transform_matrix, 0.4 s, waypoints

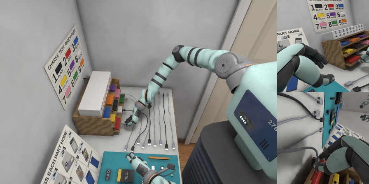R 460 -346 48, 72 -14 -68, 21 98 2, 1, tips 13 30 105, 13 50 106, 6 37 56. L 450 -99 142, 3 -72 -69, -78 42 -47, 26, tips 13 -20 104, 18 -58 105, 4 -58 105. Base. Camera 505 225 875, -14 -69 -71, -98 19 0
right matrix: -0.658 0.206 0.724 0.460 0.156 0.978 -0.137 -0.346 -0.737 0.022 -0.676 0.048; gripper: 0.001; thumb: 0.013 0.030 0.105; index: 0.013 0.050 0.106; middle: 0.006 0.037 0.056
left matrix: -0.630 -0.776 0.025 0.450 -0.550 0.423 -0.720 -0.099 0.548 -0.467 -0.693 0.142; gripper: 0.026; thumb: 0.013 -0.020 0.104; index: 0.018 -0.058 0.105; middle: 0.004 -0.058 0.105
base: 0.000 0.000 0.000

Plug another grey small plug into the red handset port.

right matrix: -0.633 0.219 0.742 0.467 0.153 0.976 -0.158 -0.346 -0.759 0.013 -0.651 0.049; gripper: 0.000; thumb: 0.014 0.036 0.103; index: 0.014 0.043 0.104
left matrix: -0.630 -0.776 0.025 0.450 -0.550 0.423 -0.720 -0.099 0.548 -0.467 -0.694 0.142; index: 0.018 -0.059 0.105
